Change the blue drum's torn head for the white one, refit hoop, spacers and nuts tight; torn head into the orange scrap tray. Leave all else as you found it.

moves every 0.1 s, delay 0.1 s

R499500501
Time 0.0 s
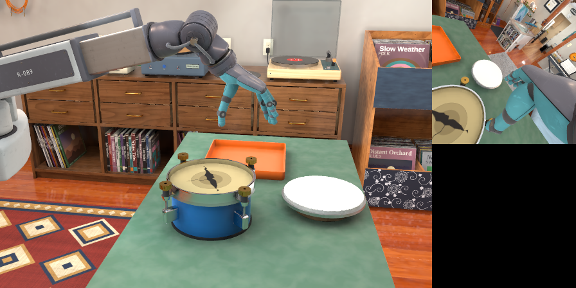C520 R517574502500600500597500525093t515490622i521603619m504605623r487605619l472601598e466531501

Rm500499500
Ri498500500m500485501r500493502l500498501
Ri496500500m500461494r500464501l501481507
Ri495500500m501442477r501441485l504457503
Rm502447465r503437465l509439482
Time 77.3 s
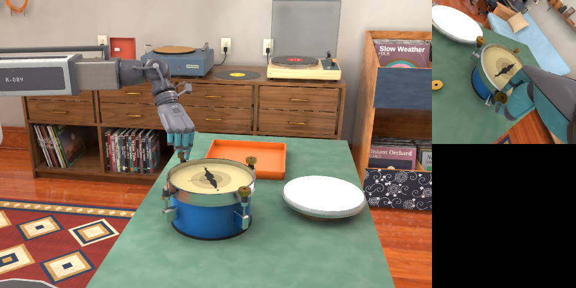C520 R478609537499600501563501422006t516528622i516564622m507533579r492529572l484530562e433561556

R501501501501445499500i502484496m500499496r500499496
R500501500501445498500m500499496r500499496l500501498
R500501500502445499500
R501501500502445499500m500500497r500500496
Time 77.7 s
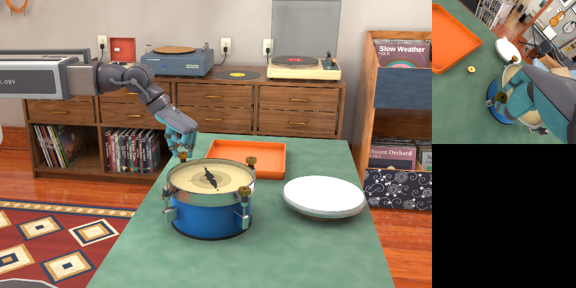C520 R478609537499600500600501492005t516528622i515564622m507532575r492528568l484530559e426561539

R501501501502444499500
R500500501502444500500
R500499500502448500500m500500497r500501497
R501498500501467500500
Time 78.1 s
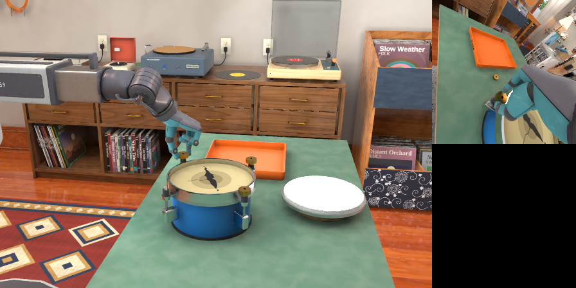C520 R478609537500600500575500567005t516528622i516563622m507532572r492528566l483531557e436561523

R501498500
R500498500501498501500
hold
hold
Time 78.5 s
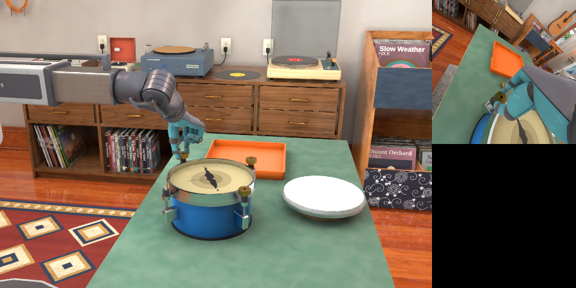C520 R478609537500600500552500585005t517527622i516563622m507532570r492529565l483531557e443561518

R500500500t499511497i502488498
R500502500t500504499i501496499r500500499l501500500
Rt500499500i500501500r500500501l501500500
R500501500500504500500r499500500l500500501
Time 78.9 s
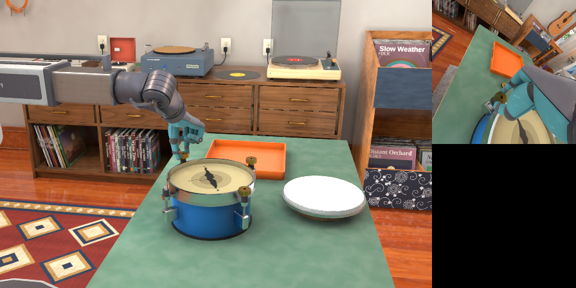C520 R478609538500600501552499585006t517527622i516563622m507532570r492529565l483531557e443561518

R500502500500522501500t500499500i500501500r500500499l500500501
R501502500499543501500t500499500i500501500r500500499
R500502500499553501500t500497500i499503500
R500501499499555500500t500496499i499505500
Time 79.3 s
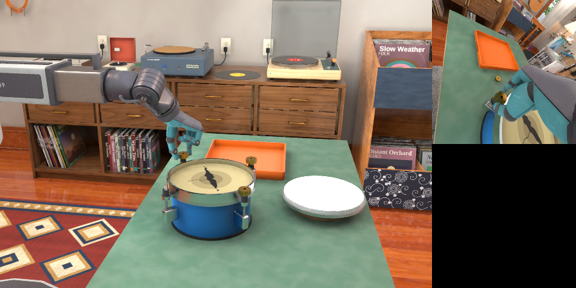C520 R478609537499600501583501557010t516524622i516566623m507532570r492529565l483531557e436561523

R500501499499556499500t500497499
R500501500499556499500t499500500i500504500m500500503r500500503l500500502
R500501500499555500500t499502500m500502510r500499506l500500509
R501501500498555500500i500501500m500501508r499502509l500500507
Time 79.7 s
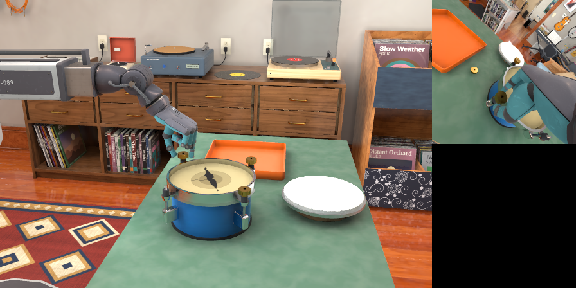C520 R478609537500600502598501479014t516522622i515570623m507532571r492529566l483531558e426561539

R501501500498556500500m499503511r499502507l499501509
R500501499498556501500r499502505l500501506
R500501499498556501500m500502507r500501503l500501505
R500501500498552501500m500501503r500501503
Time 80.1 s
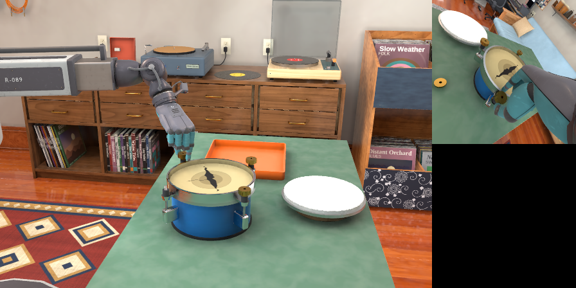C520 R478609537501600502552501415014t516524621i515571623m506535583r491530576l482531567e433561555

R500501500498533501500m500501503l500501502
R501501500499513501500l500501502
hold
R500502500i500497500
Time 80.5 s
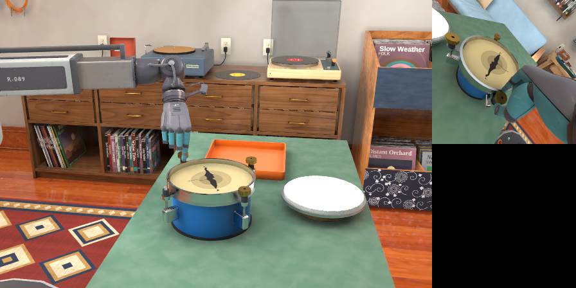C520 R478609537501600500515500401015t516524621i515571623m506536586r491531578l482532570e445561562

Rt499504500i500493499
hold
Ri501495499
Rt500499500i500502500
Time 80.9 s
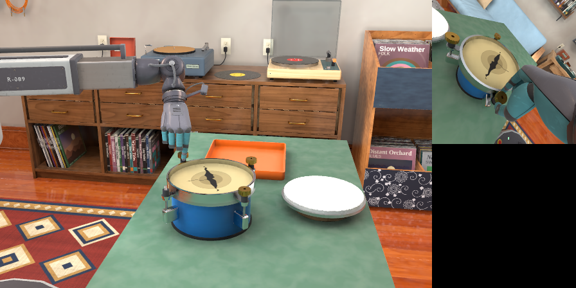C520 R478609537500600500515500401010t515526622i515565622m506536587r491531578l482532570e445561562

Rt501504499i501498500m500500499r500500498
Rt501510497i501492499m500498496r500499496l501499497
Rt502514496i502487497
R501501500500496500500m500498496r500499496l502499496
R501501500500477500500t501514496i501487497m500498496r500499496l502500496
